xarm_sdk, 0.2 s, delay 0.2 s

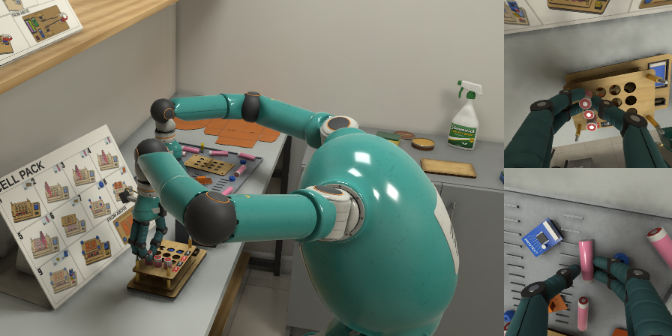R 571 -184 23, -8 0 -100, 99 10 -8, 19, tips 0 -19 145, 12 16 147, -12 17 147. L 466 273 85, 1 6 -100, -34 -94 -6, 8, tips 0 12 145, 12 -12 147, -12 -14 146. Base. Camera 28 1426 858, 16 -90 -41, -98 -21 6
right.set_servo_cartesian([571.3, -183.9, 23.3, -175.1, -0.3, 95.6])
right.set_gripper_position(127)
right.move_thumb(0.0, -19.3, 145.3)
right.move_index(11.5, 16.3, 146.9)
right.move_middle(-11.5, 17.0, 146.6)
left.set_servo_cartesian([465.8, 272.7, 85.1, -176.3, 0.5, -19.8])
left.set_gripper_position(52)
left.move_thumb(0.0, 11.9, 145.4)
left.move_index(11.5, -12.2, 147.0)
left.move_middle(-11.5, -13.7, 146.0)
base.move(0.0, 0.0, 0.0)

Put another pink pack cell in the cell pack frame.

right.set_servo_cartesian([574.5, -183.6, 22.6, -177.7, 0.0, 95.6])
right.set_gripper_position(150)
right.move_thumb(0.0, -21.6, 146.1)
right.move_index(11.5, 16.8, 147.0)
right.move_middle(-11.5, 16.9, 146.7)
left.set_servo_cartesian([465.9, 273.0, 84.6, -176.4, 0.5, -19.7])
left.set_gripper_position(0)
left.move_thumb(0.0, 1.0, 140.6)
left.move_index(11.5, -2.4, 143.1)
left.move_middle(-11.5, -5.9, 143.0)
base.move(0.1, 0.2, 0.0)
